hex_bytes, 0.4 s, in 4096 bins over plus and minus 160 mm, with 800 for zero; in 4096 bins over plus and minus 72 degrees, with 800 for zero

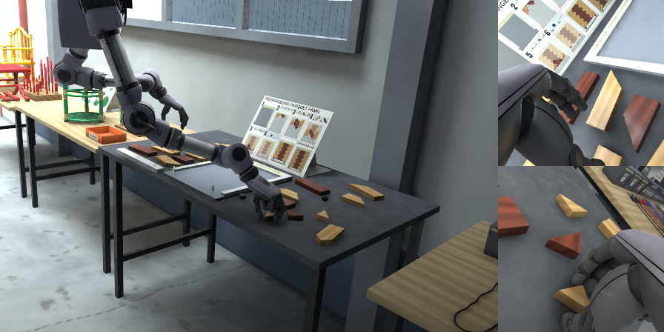R 106 596 1362, 7 100 -2, 97 -7 -22, 33, tips 15 22 124, 23 71 125, 5 71 125, -11 40 66, -27 37 60. L -292 468 1956, 0 100 0, -98 0 -22, 60, tips 15 -9 124, 24 -84 125, 5 -84 125, -14 -85 122, -36 -85 110. Base. Camera 613, 2 30 95, 100 -7 0

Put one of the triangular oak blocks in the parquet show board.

80481B7F480280D80FCDC80588F7E37FC7B57F18007AD7EC8008007DF8008007DF800800800800800800600800800800800800800800800800800800800800800800800800800
